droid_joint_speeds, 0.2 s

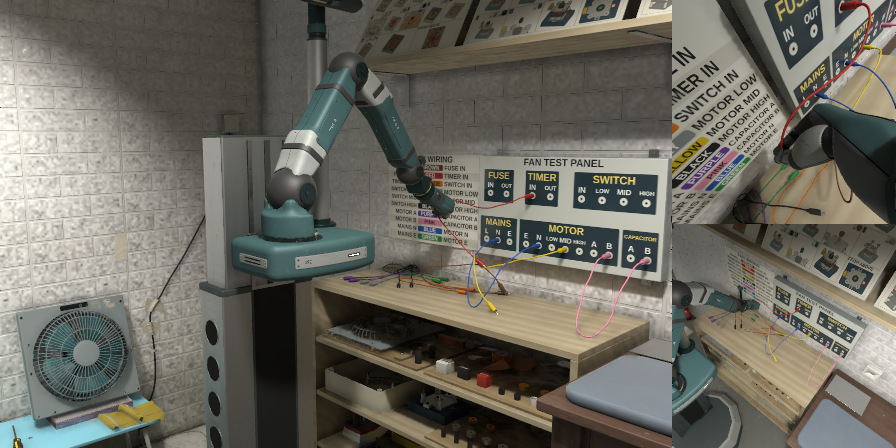R joints -96 28 113 -11 90, -42 624 233, -66 54 -51, 74 54 -39, 0, tips 11 43 124, 17 49 125, 7 45 63. Torso joints 660. Base. Camera 1190 -801 457, -76 63 -14, 64 77 -1

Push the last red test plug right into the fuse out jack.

[0.05, -0.20, 0.44, -0.06, -0.02, 1.00, 0.000, 0.000, 0.000, 0.000, 0.000, 0.000, 0.000, 0.000, 0.000, 0.000, 0.000, 0.000, 0.00]
